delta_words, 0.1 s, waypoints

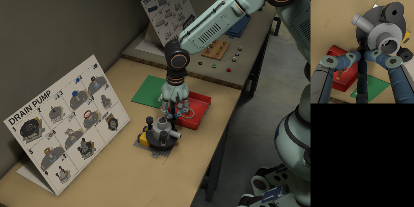R 70 846 924, 0 100 1, -92 0 38, 8, tips 0 -11 146, 10 6 147, -11 6 147. Base. Camera 976, 0 65 76, 100 -1 0

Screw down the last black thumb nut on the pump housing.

R right 0 ccw 39 open 1t500499501i501500500m500500500 B500500500
